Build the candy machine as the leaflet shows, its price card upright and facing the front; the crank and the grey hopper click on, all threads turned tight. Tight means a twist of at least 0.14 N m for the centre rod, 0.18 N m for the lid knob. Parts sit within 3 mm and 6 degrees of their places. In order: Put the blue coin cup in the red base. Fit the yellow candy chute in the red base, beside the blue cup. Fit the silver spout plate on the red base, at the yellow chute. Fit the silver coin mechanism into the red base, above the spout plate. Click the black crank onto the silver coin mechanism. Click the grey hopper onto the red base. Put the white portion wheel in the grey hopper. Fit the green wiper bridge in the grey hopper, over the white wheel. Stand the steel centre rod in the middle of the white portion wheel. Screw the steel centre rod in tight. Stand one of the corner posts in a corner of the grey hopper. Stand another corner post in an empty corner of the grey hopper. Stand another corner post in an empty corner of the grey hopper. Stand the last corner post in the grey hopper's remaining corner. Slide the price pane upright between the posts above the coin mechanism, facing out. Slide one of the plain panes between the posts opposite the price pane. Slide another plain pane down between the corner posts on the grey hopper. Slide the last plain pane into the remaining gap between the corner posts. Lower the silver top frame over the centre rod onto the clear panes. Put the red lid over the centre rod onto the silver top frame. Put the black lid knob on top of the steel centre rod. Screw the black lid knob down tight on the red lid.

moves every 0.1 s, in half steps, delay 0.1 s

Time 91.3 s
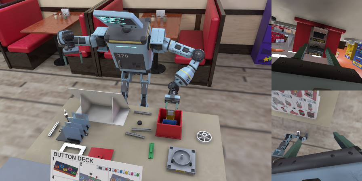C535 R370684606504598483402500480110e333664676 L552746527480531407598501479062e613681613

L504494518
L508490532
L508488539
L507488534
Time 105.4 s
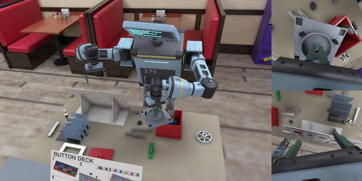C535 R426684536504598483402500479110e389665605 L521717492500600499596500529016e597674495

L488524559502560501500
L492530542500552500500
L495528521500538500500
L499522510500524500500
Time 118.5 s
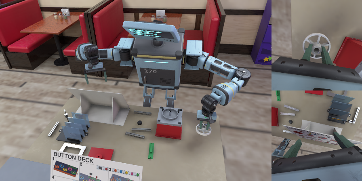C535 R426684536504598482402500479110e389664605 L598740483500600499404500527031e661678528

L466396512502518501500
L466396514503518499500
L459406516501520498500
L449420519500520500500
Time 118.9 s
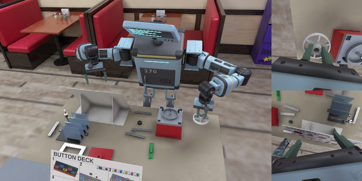C535 R426684536504598483402500479110e389664605 L591721486500600500408500538031e659675525

L435442524502518501500e460482457
L422462530502518501500e449486451
L409484537500518500500
L402500540500518500500
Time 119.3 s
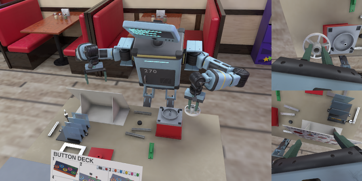C535 R427684536504598483402500479110e389664605 L577709491500600500414500551031e650671515

L400514540502520501500
L403522537502520501500
L415530532502516501500
L432532527500514500500e439514473
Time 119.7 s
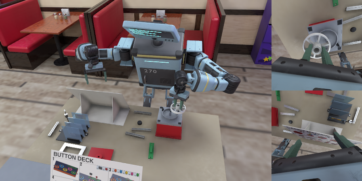C535 R426684536504598483402500479110e389664605 L556713500501600501422500563031e633674504

L451526521499510502500
L468516512499506502500
L485508506
hold
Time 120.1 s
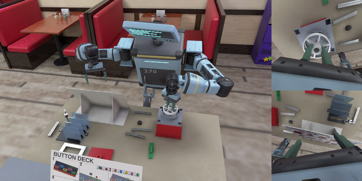C535 R426684536504598483402500479110e389665605 L546718504500600501426500567031e622677500

hold
hold
L501502503
L503506503
L505512504
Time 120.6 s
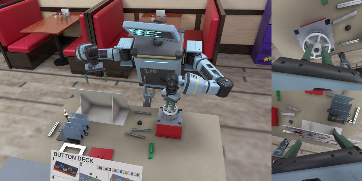C535 R426684536504598483402500479110e389665605 L546718504500600501426500567031e622677500

L505514504498502499500
L504514501
L502512501
L502512501
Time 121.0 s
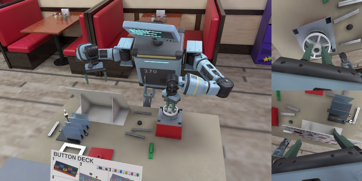C535 R426684536504598483402500479110e389665605 L547721505500600500427500568031e623679500

L500510500
L500506500
L500504500
hold
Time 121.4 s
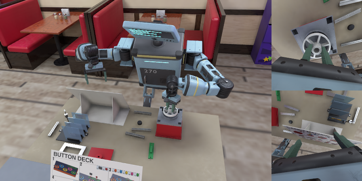C535 R426684536504598483402500479110e389665605 L547723505500600500427500568031e623680501

L500502500
hold
hold
L500506500
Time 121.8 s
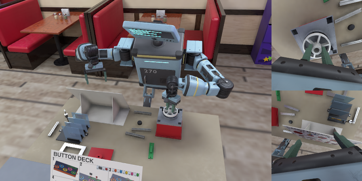C535 R426684536504598483402500479110e389665605 L547723505500600500427500568031e623680501

L500514500
L500522500
L500524500
L500522500
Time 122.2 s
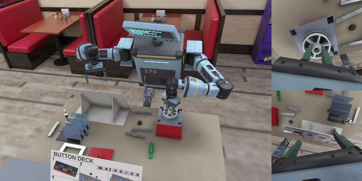C535 R426684536504598483402500479110e389665605 L547727505500600500427500568031e623681501

L500518500
L500512500
L500506500
hold
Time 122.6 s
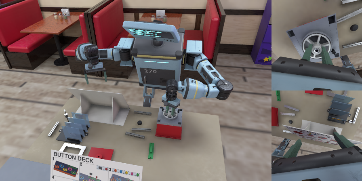C535 R426684536504598483402500479110e389665605 L547730505500600500427500568031e624683502

hold
L500504500500500500515
hold
hold
hold
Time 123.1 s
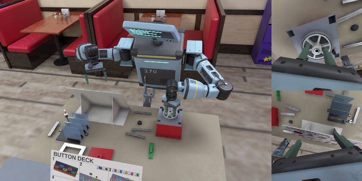C535 R426684536504598483402500479110e389665605 L547730505500600500427500568046e624684502

L500494500
L500484500
L500470500
L500456500
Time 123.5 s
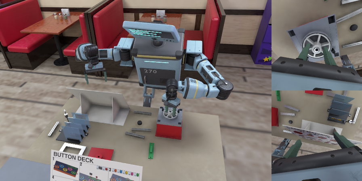C535 R426684536504598483402500479110e389665605 L547728505500600500427500568046e624683502

L500454500
L500464500
L500480500
L500492500
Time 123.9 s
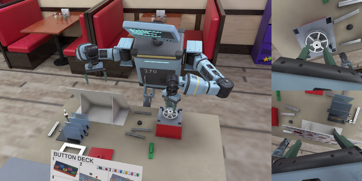C535 R426684536504598483402500479110e389665605 L547720505500600500427500568046e623679501

hold
hold
L491500489500504500506
L482500477500508500511e483494494
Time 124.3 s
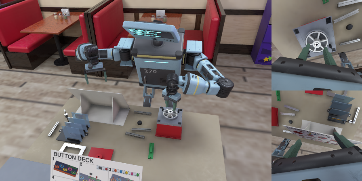C535 R427684536504598483402500479110e389665605 L547719504500600500427500568046e623678500

L470500458500516500500e472492490
L457500441499524502505e462490487
L445502426500530500500
L438502415500534500505
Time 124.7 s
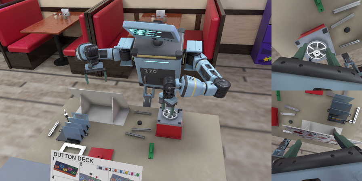C535 R427684536504598483402500479110e389664605 L540719494500600500437500578062e617677499

L435502412500536500500
L436508415497536501505
L442524423497538501500
L451544433497538501500
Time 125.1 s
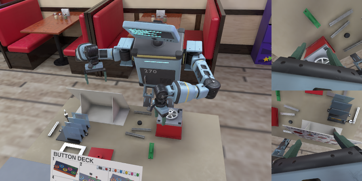C535 R426684536504598483402500479110e389664605 L524722474500600501463500593072e598676496

L460568444497536501500
L469586456500536500500e451528507
L474600464500538500500e454534510
L477600469497536501500e456538512
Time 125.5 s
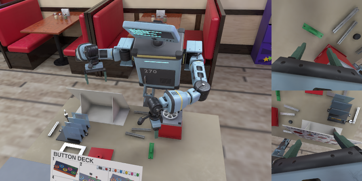C535 R426684536504598483402500479110e389665605 L518736465501600501486499599072e589680496

L479594474497532501500
L482580477497528501500
L487558483498520499500
L493538489500512500500
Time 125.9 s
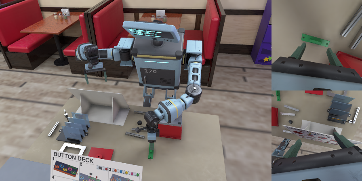C535 R426684536504598483402500479110e389664605 L513754459500600500509500600072e579687500

L495520496499506502500
hold
L500500500
hold
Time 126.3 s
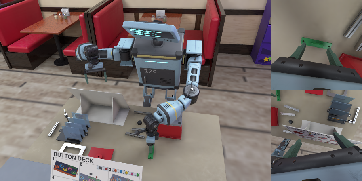C535 R427684536504598483402500479110e389664605 L513758458500600500513500599072e575690501

hold
L498508499
L498516499
L497526501501500498500
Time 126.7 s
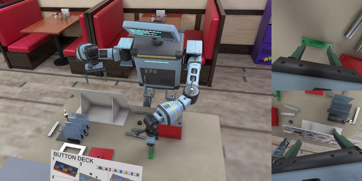C535 R426684536504598483402500479110e389664605 L512759458500600500513500599072e575690501

L500530500
L500528500
L500518500
hold
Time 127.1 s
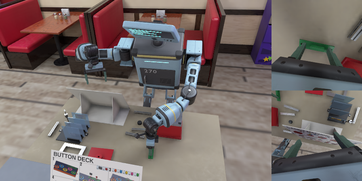C535 R426684536504598483402500479110e389664605 L512765458501600500513500599072e573693503

L500502500
L500502500500498500460
L500500500500500500460
L500500500500500500460
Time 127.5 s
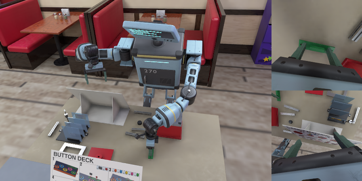C535 R426684536504598483402500479110e389664605 L512765458501600500512500599063e572693503

L500500500500500500460
L500500500500500500490
L500500500500500500490
L500500500500500500490
L500494500
L500486500
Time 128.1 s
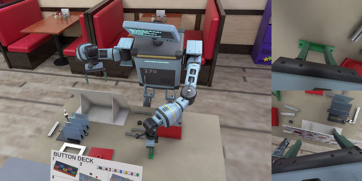C535 R426684536504598483402500479110e389664605 L512765458501600500513500599049e572693503

L500474500
L500468500
L500470500
L500480500
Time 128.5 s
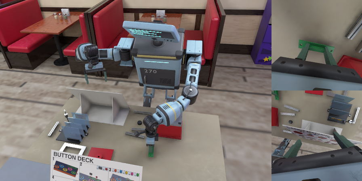C535 R426684536504598483402500479110e389664605 L512759458500600500513500599049e574691502

L500490500
hold
hold
L508492501500494500500
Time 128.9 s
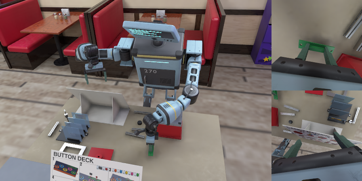C535 R426684536504598483402500479110e389664605 L512758458501600500513500599049e575690501

L520484503500486500500e531488489
L539470505500478500500
L552456507500468500500
L566444510502460501500
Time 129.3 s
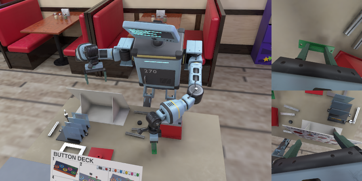C535 R426684536504598483402500479110e389664605 L518753459501600500500500600049e581688499

L576438511502454501500
L579434510502452501500
L581434511502452501500e585470499
L581434511502450501500
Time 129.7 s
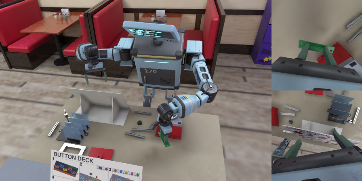C535 R427684536504598483402500479110e389664605 L534739461500600500467500594049e600684497

L580434513502450501500
L580434513503450499500
L577434509503452499500
L571440509503456499500
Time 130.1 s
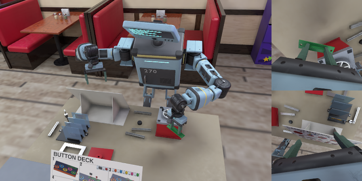C535 R427684536504598483402500479110e389664605 L551725464499600500435500576049e618678499

L561450508502464501500
L542464506500474500500
L527478503501482498500
L512488502
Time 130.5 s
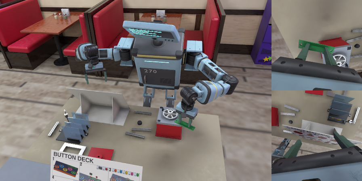C535 R427684536504598483402500479110e389664605 L563716465499600500419499558049e629674502

hold
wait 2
B499499501
B498496503
L500500500 B497491507
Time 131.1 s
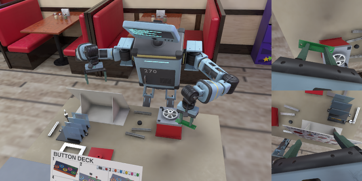C535 R427684536504598483402500479110e389664605 L564715465500600501417499556049e630673503

B495486511
B493482515
B491478518
B490474521
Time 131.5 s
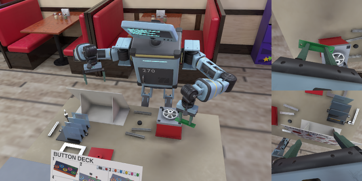C535 R424684535504598483403500476110e384664604 L563715469500600501416499554049e628673509

B489470524
B488467526
B487465528
B486464529
